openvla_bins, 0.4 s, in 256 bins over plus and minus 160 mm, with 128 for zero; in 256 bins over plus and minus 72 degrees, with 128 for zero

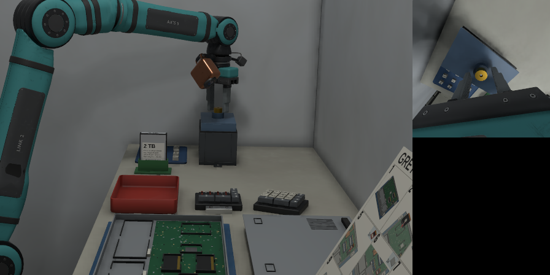R 35 -89 2030, -2 98 21, 77 15 -62, 46. Camera 501, 2 -98 -21

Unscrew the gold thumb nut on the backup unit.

128 128 128 128 128 128 1
